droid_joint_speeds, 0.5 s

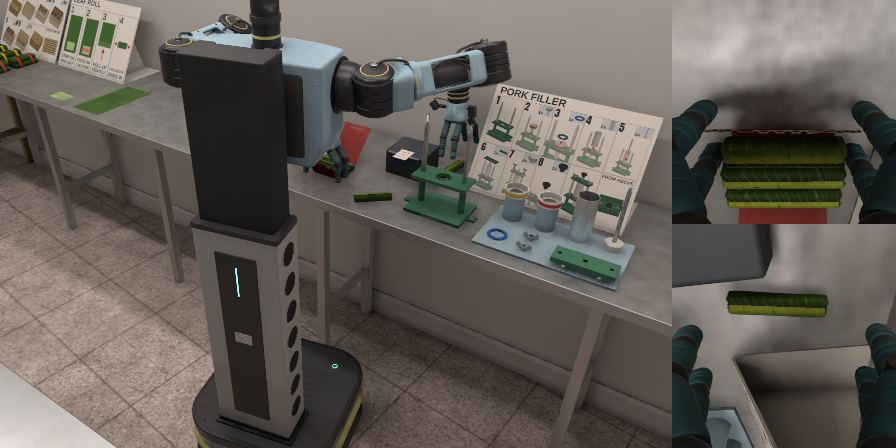R joints 102 52 -122 85 94 -74 49, 510 -362 867, -5 -14 -99, 95 -32 0, 112, tips 19 -66 131, 19 66 131, -19 66 131, -19 -66 131. L joints 90 11 -117 104 83 -63 -8, 349 -12 800, -1 0 -100, 22 98 0, 96, tips 19 56 131, 19 -56 131, -19 -55 131, -19 55 131. Torso joints 686. Base. Camera -1089 -599 1639, 78 30 -55, 36 -93 0

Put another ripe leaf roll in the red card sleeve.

[0.00, 0.00, 0.00, 0.00, 0.00, 0.00, 0.00, 0.00, 0.000, 0.000, 0.000, 0.000, 0.000, 0.000, 0.000, 0.000, 0.000, 0.000, 0.000, 0.000, 0.00, 0.00, 0.00, -0.01, 0.00, 0.01, -0.01, 0.00, 0.000, 0.010, 0.000, 0.000, -0.012, 0.000, 0.000, -0.018, -0.002, 0.000, 0.018, -0.002, 0.000, 0.000, 0.000, 0.000]
